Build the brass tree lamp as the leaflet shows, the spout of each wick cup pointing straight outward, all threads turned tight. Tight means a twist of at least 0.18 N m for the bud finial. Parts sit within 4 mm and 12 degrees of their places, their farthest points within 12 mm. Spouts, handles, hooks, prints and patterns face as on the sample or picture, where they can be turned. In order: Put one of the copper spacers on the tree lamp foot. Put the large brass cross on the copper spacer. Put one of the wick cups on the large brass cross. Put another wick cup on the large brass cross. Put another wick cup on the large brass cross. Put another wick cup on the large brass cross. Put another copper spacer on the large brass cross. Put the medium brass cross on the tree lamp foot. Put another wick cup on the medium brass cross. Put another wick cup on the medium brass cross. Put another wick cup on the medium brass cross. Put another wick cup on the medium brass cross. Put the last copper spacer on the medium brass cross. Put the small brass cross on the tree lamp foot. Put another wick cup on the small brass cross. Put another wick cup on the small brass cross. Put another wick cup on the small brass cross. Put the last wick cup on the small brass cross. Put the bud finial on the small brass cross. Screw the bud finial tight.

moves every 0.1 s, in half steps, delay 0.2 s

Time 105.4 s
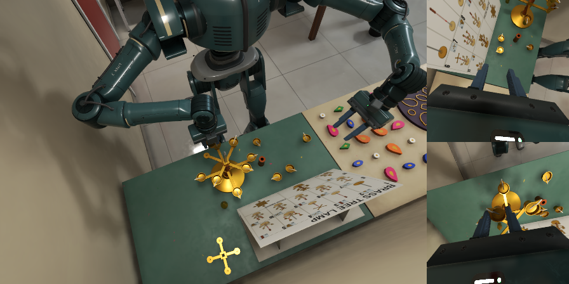C563 R478681338500600501593499537032e403624343 L583670339450584478459500591041e628634424

R488504485500494500500
R494508494
R497508501
R499506502
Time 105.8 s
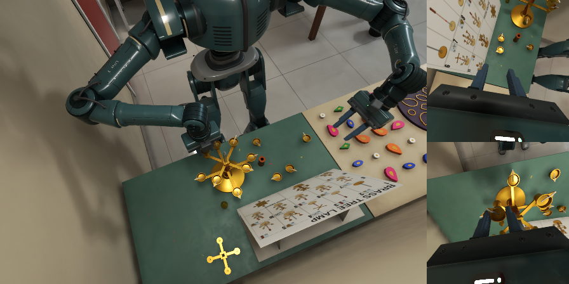C563 R475681334500600501591500541032e401623345 L583670339450584478459500591041e628634424

hold
hold
hold
R499506502 L480516497500508500500
R499514502 L457532496500518500500
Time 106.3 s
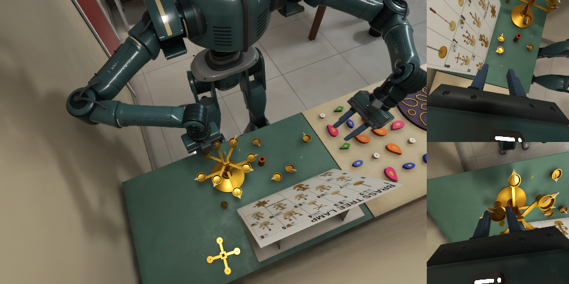C563 R475682334500600501591500541032e401623345 L583670339450584478459500591041e628634424

R499520502 L432552496500528500500
R500520500 L420560494500536500500
R500518500 L409568494500540500500
R501514498 L407570494500540500500
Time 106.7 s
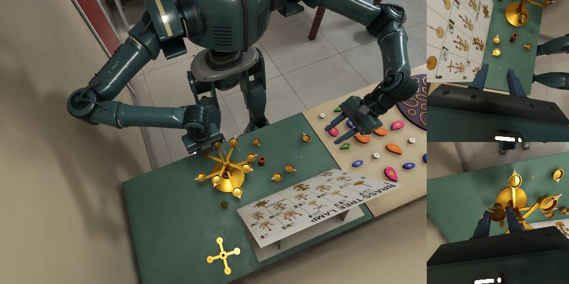C563 R475685335500600501591500541032e401625345 L573678338447584485472500596041e623639417

R500510500 L409570494500538500500
R500506500 L409568494500538500500
R500504500 L409570494498540499500
R500502500 L411568495498538499500
